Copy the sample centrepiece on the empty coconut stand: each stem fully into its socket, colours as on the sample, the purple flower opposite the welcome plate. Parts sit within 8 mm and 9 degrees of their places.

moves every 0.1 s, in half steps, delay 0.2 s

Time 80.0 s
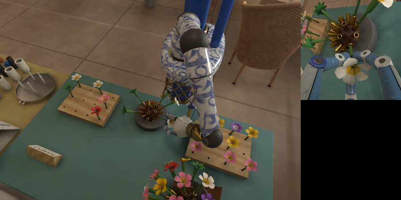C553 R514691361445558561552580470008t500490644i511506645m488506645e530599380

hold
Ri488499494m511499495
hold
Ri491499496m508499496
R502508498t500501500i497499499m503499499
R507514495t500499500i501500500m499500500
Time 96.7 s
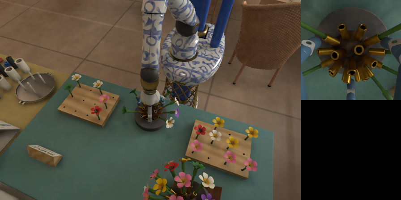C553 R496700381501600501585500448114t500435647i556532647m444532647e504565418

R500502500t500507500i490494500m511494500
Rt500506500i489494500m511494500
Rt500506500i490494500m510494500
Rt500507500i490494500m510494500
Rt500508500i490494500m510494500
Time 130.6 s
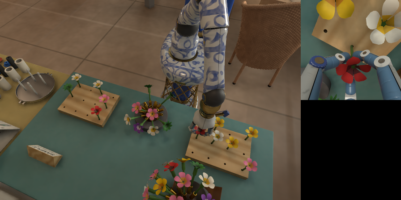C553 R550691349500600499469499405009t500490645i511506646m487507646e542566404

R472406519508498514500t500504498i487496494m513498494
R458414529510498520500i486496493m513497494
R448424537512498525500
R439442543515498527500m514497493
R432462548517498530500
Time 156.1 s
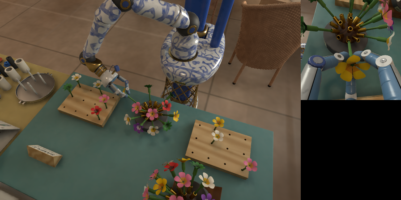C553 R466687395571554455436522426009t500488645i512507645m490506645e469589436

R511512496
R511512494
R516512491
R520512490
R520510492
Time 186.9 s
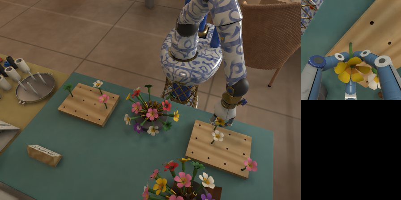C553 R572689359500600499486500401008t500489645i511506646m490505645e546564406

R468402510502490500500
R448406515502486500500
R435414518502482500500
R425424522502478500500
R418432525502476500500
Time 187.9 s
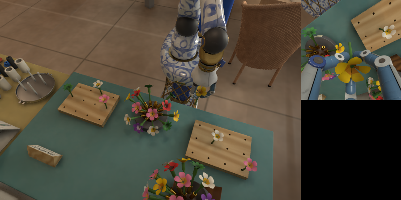C553 R538649368501600500520499402008t500489645i511506646m490505645e536548441

R397482529502472502500
R396496531502472502500
R397510529502472502500
R403532526502472502500
R414552524500476502500
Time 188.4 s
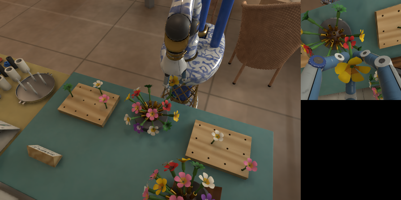C553 R511646376501600500544500410008t500489645i511506646m489505645e534547446

R433572518500482502500
R455580512500488502500
R478568506
R493544503500498502500
R500522500
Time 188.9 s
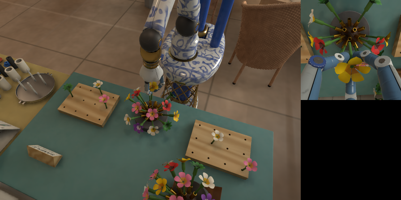C553 R496663381501600500557500418008t500489645i511506646m489505645e525550438

hold
hold
hold
R498502502496500497500
R498506502495500495500
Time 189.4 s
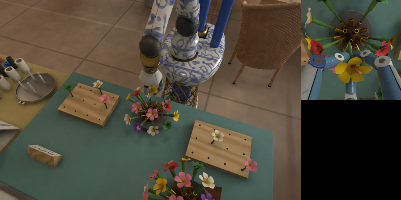C553 R496666381500600500557500418008t500489645i511506646m489505645e524550436

R497508504493500495500
R497508504493500495500
R498510502495500495500
R500514500
R501516496
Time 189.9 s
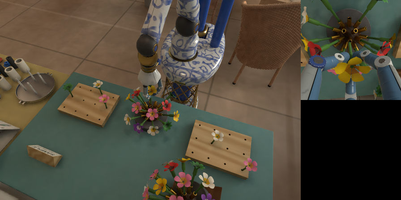C553 R496668381505600495557493418008t500489645i511506646m489505645e523550437

R499516496
R497516495
R497516495
R500520498
R502524502
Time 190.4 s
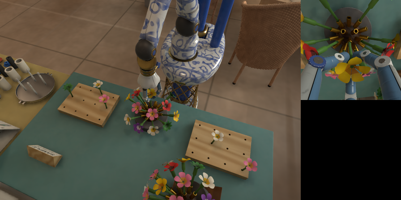C553 R495672380505600495557492418008t500489645i511506646m489505645e520552434

R501524504
R502520502
R500512500
hold
Rm511496495
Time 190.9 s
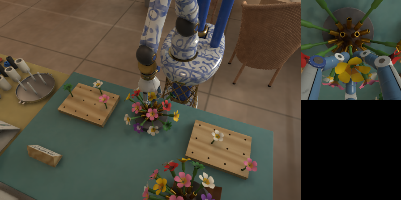C553 R496678380505600495557492418008t500489645i511506646m489505645e518553431

hold
Rt500504498i491496495m508497496
Rt500501500i497499499m503499499
R500498498t500499500i501500500m499500500
Rt500499500i501501500
Rt500498500i501501500m499501500
Rt500498500i502501500m498501500
Rt500494500i505503500m495503500
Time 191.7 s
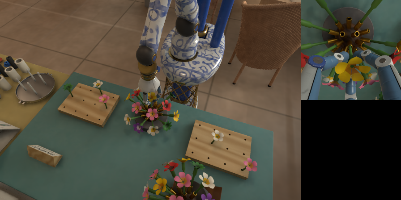C553 R496678380505600494557492418011t500487645i513507646m488506646e518553431

Rt500488501i510506500m490507500
Rt500483501i514508500m485509500
Rt500481501i517510501m483510501
Rt500484501i514508501m485509501
Rt500490500
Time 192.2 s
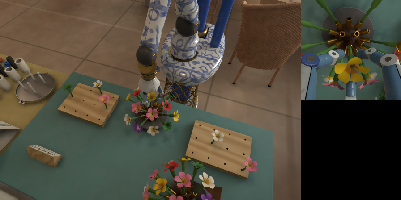C553 R496678380505600494557492418039t500472646i524514646m477513646e518553431

hold
hold
hold
hold
R500482500t500498500i502502500m498501500
R500460502
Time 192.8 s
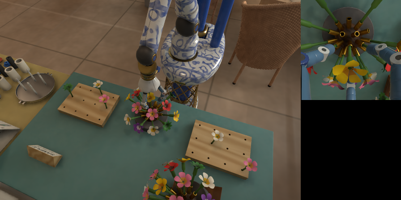C553 R496678380505600494557492418066t500459646i535520647m464520647e518553431

R499428504
R504406501502498500500t500503500i498498500m503498500
R527404489502490500500t500503500i496497499
R554418474502484500500t500506499i491495498m508495498
R575442459502480502500t500501500i499499500m501500500
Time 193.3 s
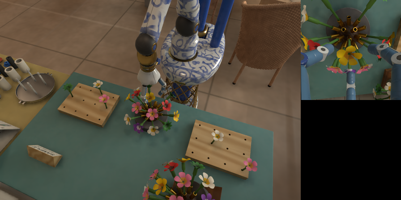C553 R496661380505600495558493419067t500459646i536521647m464521647e527548441

R589464450502476502500
R596484445502474502500t500499501i503502501
R596500445502474502500
R596512445500476500500
R596518447500476500500
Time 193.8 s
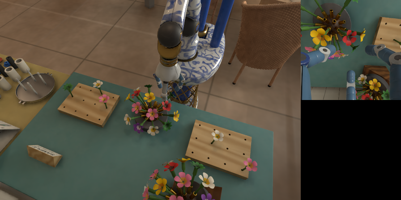C553 R518650368502600497574496433062t500461647i533519647m466520647e532548439

R594526447500476500500
R592532446500476502500
R589540448500476502500
R587548449500478500500
R582558453500480500500
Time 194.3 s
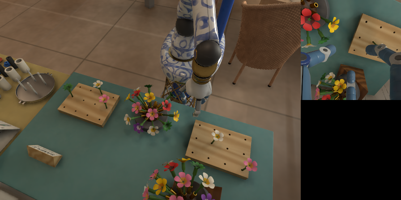C553 R543657354501600499587499451062t500461647i533520647m466520647e533554423

R576566455500480500500
R564574463500484500500
R548576472500488500500
R526562483498492500500
R507542493
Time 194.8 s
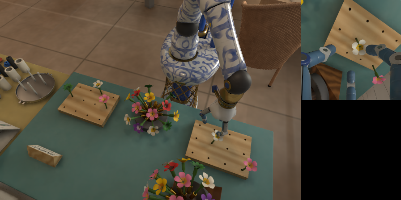C553 R563674342500600501594500467062t500461647i533520647m466520647e538566403

R500520498
R500506500
hold
hold
hold
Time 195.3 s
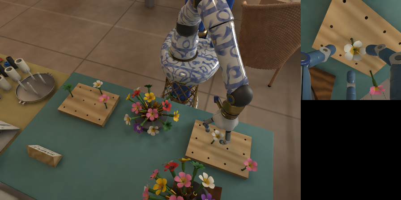C553 R565682341500600500595500469062t500461647i533520647m466520647e538569400

R506514503
R511528504
R510538502
R502540500t500503500i498498500m502498500
R500536500t500509500i493495500m507496500
R500532500t500513500i490494500m510494500
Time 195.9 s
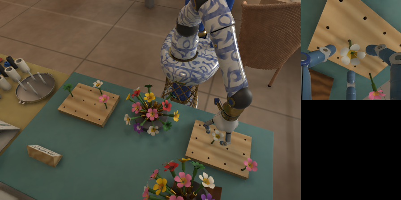C553 R567688341500600500595500469062t500461647i533520647m466520647e540572397

R500524500t500513500i489494500m510494500
R500516500t500513500i489494500m511494500
R500510500t500513500i489494500m511494500
R500506500t500511500i489494500m511494500
Rt500506500i495497500m507496500
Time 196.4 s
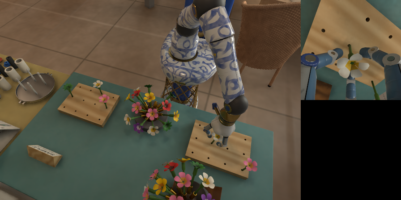C553 R567695341500600500595500469030t500479647i520512647m479512647e540575394

Rt500500499i495497499m505497499
R500500500t500504498i496498498m503498498
Rt500508496i492495495m507496496
Rt500511495i489493493m511494493
Ri489494494m511494494
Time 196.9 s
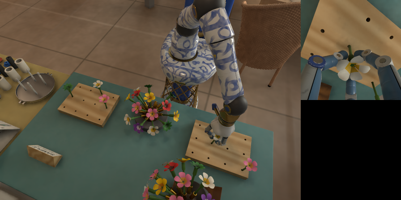C553 R567696341501600500595500469011t500487646i512507646m488507646e540576394

hold
hold
R500486500
R500470500
R500446502
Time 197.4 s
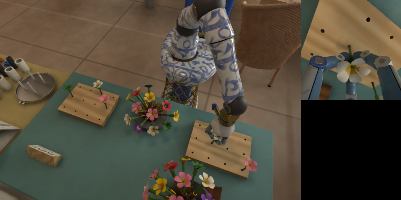C553 R567695341500600500595500469008t500489645i510506645m489507645e540575394

R499424504500500502500
R497408514500498508500
R493404525499494516500
R491416537499490524500
R489434547500488531500
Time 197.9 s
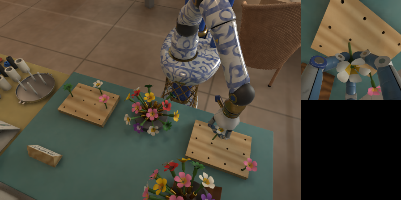C553 R566677343497600499595503470008t500489645i510506645m489507645e541564405

R486454552502488535500
R484470554502488535500
R482484554502488535500
R478494551501486537500
R476504552503488537500
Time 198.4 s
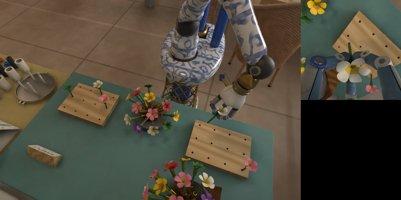C553 R562663356469595497594530481008t500489645i510506645m489507645e548557417

R476512552505488538500
R474522552505488538500
R470528551505490536500
R466536551505490536500
R462544550505490536500
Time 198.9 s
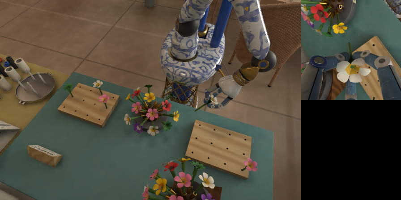C553 R554665370440580494580559493008t500489645i510506645m489507645e555558418

R457552547508492534500
R447558543506494532500
R441562534505494525500
R439558523504496519500
R451542513504498511500
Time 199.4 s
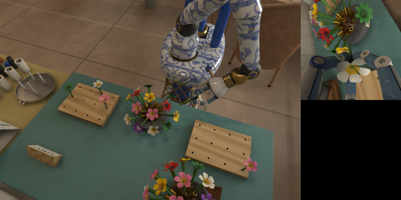C553 R541678382419559492559581502008t500489645i510506645m489507645e565568407

R467526504
R484512501
hold
hold
hold
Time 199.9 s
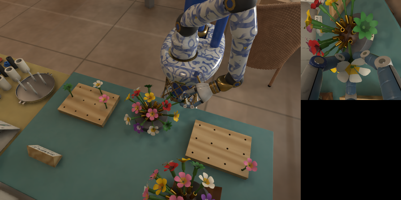C553 R531686384416553492553585505008t500489645i510506645m489507645e567574402

R496498501501500496500
R492498500501500492500
R488498500502502490500
R488500500502502490500i490495495m511496495
R488502498
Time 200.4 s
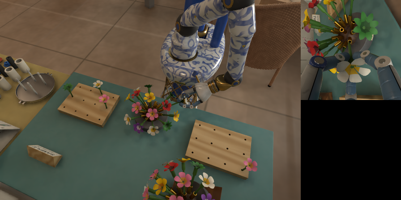C553 R530686385418557493557582506008t500489645i510506645m489507645e564571403

R488506498
R487510495500500498500
R487510493
R487510493
R487510495
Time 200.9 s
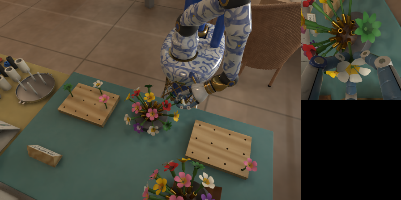C553 R527688384420560494560580506008t500489645i510507645m489507645e561571402

R482510497
R480512500
R479512502
R482510501
R488506500
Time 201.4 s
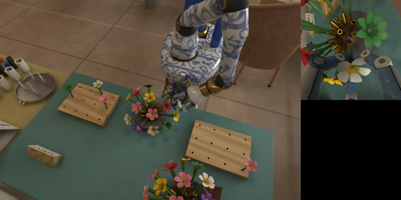C553 R522691383420560494560580506008t500489645i510507645m489507645e560573399

R496502499
hold
hold
R504506501t500503498i495497497m505497497
R508512501t500499500i499500500m501500500
R506510501i501501500m499501500
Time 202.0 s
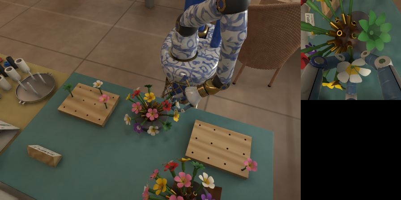C553 R521692383420560494560580506008t500490645i510507645m489507645e560574399

Rt500499500i501501500m499501500
R502502500500500500500t500499500i502502500m498502500
Rt500498500i503502500m498502500
Rt500490500i508504501m492504501
Rt500483500i513507501m487507501
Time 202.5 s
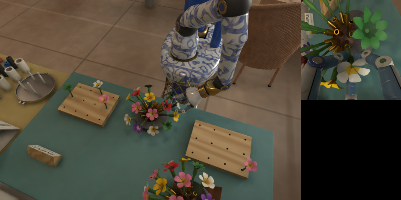C553 R522693383420560494559580506014t500486646i512508646m487508646e562575398

Rt500478500i516509501m483509501
Rt500485500i514507500
Rt500493500
hold
hold
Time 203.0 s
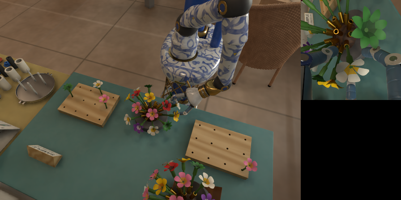C553 R522693383420560494559580506055t500463646i529517647m470518647e561575398

hold
hold
R512490500t500499501i502501501m498501500
R530476502
R555458502500500498500i501501500
R572448495499500496500
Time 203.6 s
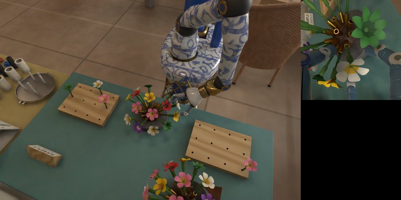C553 R524692383420560494559580506060t500462647i533519647m468519647e562574400

R578446476500502490500
R576452453499504482500
R571458438498504477500
R566462431499504475500
R563466426497506473500
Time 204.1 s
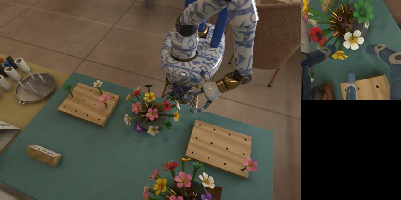C553 R544679376427568494567574504061t500461647i533519647m467520647e560565408

R561470424497506471500
R560474422498504469500
R560476422498504469500
R556480419498506469500
R556484419498506469500
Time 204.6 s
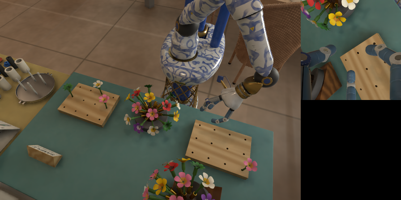C553 R561672356446584496584554499061t500461647i533519647m467520647e556566406

R554488419498506469500
R554490419500506469500
R555496417500506469500
R553504416498506469500
R553512416498506469500
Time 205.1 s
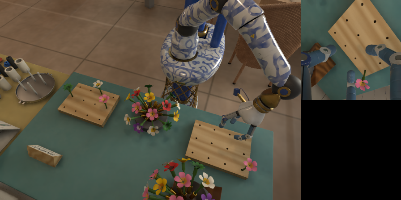C553 R577668335470595499595530493061t500461647i533519647m467520647e554575396

R550522418500506469500
R544542429501506472500
R534556441500506478500
R519552465499504485500
R509540485
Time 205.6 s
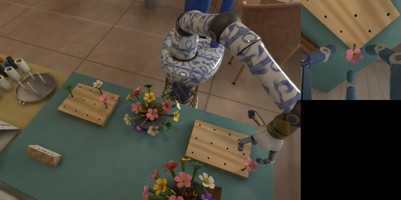C553 R591675314495600501599505488061t500461647i533519647m467520647e556596383

R503522496
R500508498
hold
hold
R496512497
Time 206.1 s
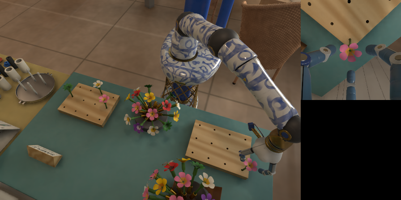C553 R593682311500600501599500486061t500461647i533519647m467520647e556600381

R495524493
R497534495
R500540498t500504500i498499500m503498500
R500538500t500509500i493496500m508495500
R500532500t500513500i490494500m511493500
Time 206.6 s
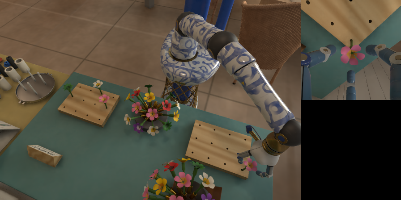C553 R593687310500600501599500486061t500462647i533519647m467520647e556604380

R500522500t500513500i490494500m511493500
R500516500t500513500i490494500m511493500
R500512500t500513500i490494500m511494500
R500506500t500506500i489494500m511494500
R500502500t500506499i493496500m506497499
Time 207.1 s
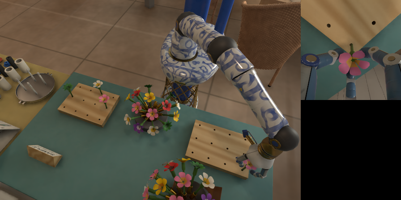C553 R593694310500600501599500486029t500480647i521512647m481511647e557607379

Rt500503499i498499499m503499499
Rt500507497i495497496m506497496
Rt500508496i492495494m510494494
Rt500509495i490494494m511493493
Rt500506497m510494494
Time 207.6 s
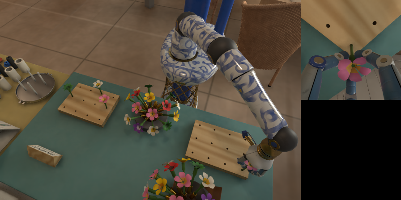C553 R593695310500600500599500486011t500489646i513508645m489507646e557607379

Rm509495495
Ri490496495
hold
R500498502m509496495
R500486502
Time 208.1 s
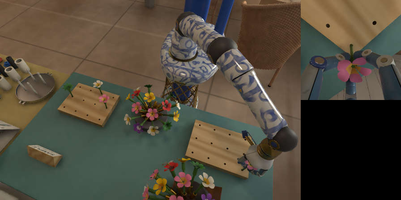C553 R593695310500600500599500486008t500490645i513507645m490506645e557607379

R500470502
R500444502
R499422506
R500406520
R499400536e478426528
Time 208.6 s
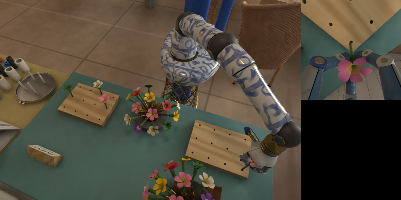C553 R593684311500600500599500486008t500490645i513507645m490506645e556600381

R497400546500500502500e474420538
R498404555
R501410561497500506500
R499416569494498511500
R497430581491498515500
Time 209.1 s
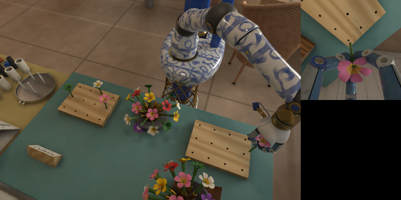C553 R593658323498600498599501486008t500491645i513507645m490506645e551579392

R497450589490498519500
R494492584488496520500
R491532570488496520500
R490544541493498515500
R493536515i490497495m510497495
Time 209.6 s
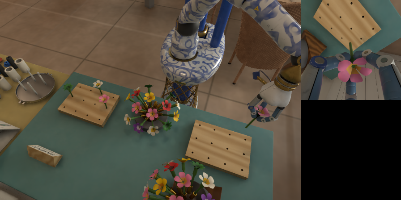C553 R591651344483598486598516488008t500491645i513507645m490506645e552561411

R495520503
hold
R500500502
hold
hold
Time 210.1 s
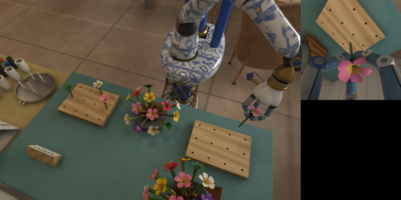C553 R590656346480597485598519489008t500491644i513507645m490506645e553561411

B499497500
B498490500
B497481500
B495474500
B493467500
B492461501
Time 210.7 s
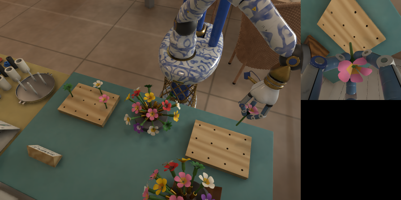C553 R585656349480597486598519489008t500491644i513507645m490506645e546561415

Rt500504498i489497495 B492456501
B491451500
B490448500
B489445500
B489443500
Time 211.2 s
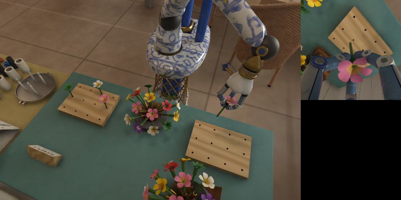C553 R565656361480597486598519489008t500491644i513507645m490506645e525561428

B489443501
B489445501
B489447500
B490449500
B491453500
